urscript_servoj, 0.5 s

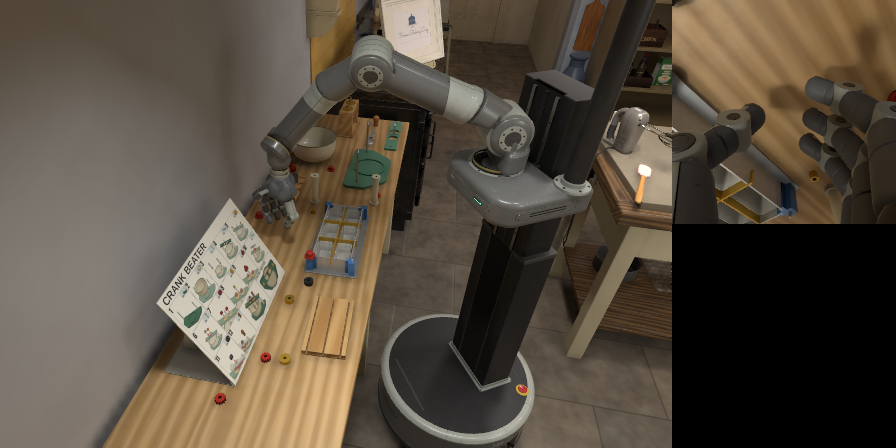R joints 17 60 -20 86 14 44 11, 595 -320 103, 1 -4 -100, 36 -93 4, 34, tips 0 -30 176, 30 27 178, 0 28 178, -30 27 178. Torso joints 930. Base. Camera 847 910 1036, -27 -75 -61, -94 33 1
servoj([0.2899, 1.0387, -0.3412, 1.4938, 0.2376, 0.7620, 0.1928])
rq_move(198)
set_thumb([0.000, -0.030, 0.176])
set_index([0.030, 0.027, 0.178])
set_middle([0.000, 0.028, 0.178])
set_ring([-0.030, 0.027, 0.178])
set_torso([0.930])
set_base([0.000, 0.000, 0.0000])

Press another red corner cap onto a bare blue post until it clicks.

servoj([0.5549, 1.2672, -0.2275, 0.9960, 0.0144, 1.0007, -0.3351])
set_thumb([0.000, -0.029, 0.176])
set_base([0.000, 0.000, -0.0002])
